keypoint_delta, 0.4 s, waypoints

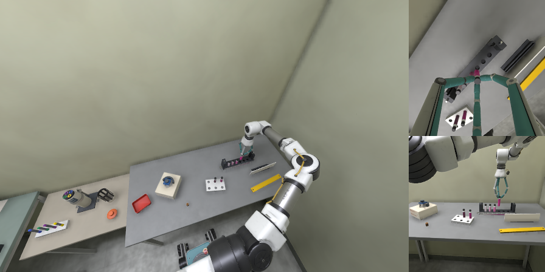R 300 910 609, 0 100 0, 48 0 -88, 11, tips 0 -11 199, 12 7 199, -9 6 199. Base. Camera 1061, 0 75 66, 100 1 0

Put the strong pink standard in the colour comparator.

R504533502506500493495500512t500516494i480488491m520488491 B500500500
